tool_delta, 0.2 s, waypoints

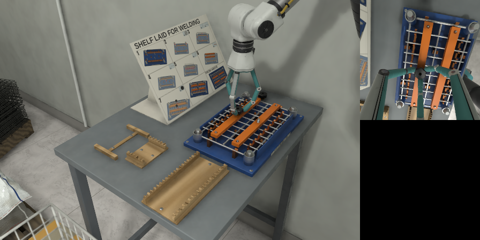R 172 564 925, -1 100 0, 51 0 -86, 29, tips 0 -20 199, 19 10 199, -18 12 200. Base. Camera 640, -2 55 84, 100 3 0

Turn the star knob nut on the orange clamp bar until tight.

R500500500500500570485t500510497i487494496m513491495 B500500500
